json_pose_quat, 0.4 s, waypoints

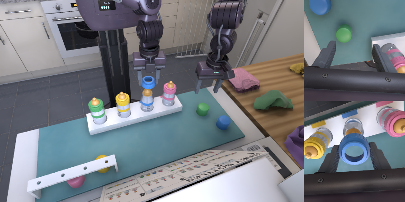R 400 50 202, 0 0 -100, 21 98 0, 52. L 500 256 184, 0 0 -100, -26 -97 0, 66. Base. Camera 905 -138 670, -63 26 -73, 35 94 3
{"right": {"position": [0.400, 0.050, 0.202], "rotation": [0.000, 0.106, 0.994, -0.001], "gripper": 0.052}, "left": {"position": [0.500, 0.256, 0.184], "rotation": [0.002, 0.992, -0.129, 0.000], "gripper": 0.066}, "base": [0.000, 0.000, 0.000]}

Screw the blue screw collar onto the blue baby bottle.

{"right": {"position": [0.399, 0.048, 0.201], "gripper": 0.042}}
